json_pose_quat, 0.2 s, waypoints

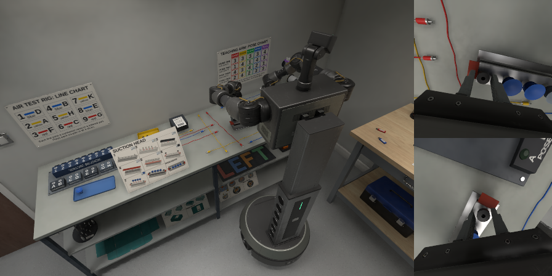R 559 -131 79, 1 -3 -100, -77 -64 1, 35. L 566 123 80, 0 1 -100, -4 -100 -1, 35. Base. Camera -737 683 1248, 70 -17 -69, -30 -95 -7
{"right": {"position": [0.559, -0.131, 0.079], "rotation": [0.010, 0.905, -0.424, 0.012], "gripper": 0.035}, "left": {"position": [0.566, 0.123, 0.080], "rotation": [0.005, -1.000, 0.018, 0.000], "gripper": 0.035}, "base": [0.000, 0.000, 0.000]}

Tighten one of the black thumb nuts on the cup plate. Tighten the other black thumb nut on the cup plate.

{"right": {"rotation": [0.009, 0.909, -0.417, 0.012]}, "left": {"rotation": [0.005, -1.000, 0.006, -0.001]}}
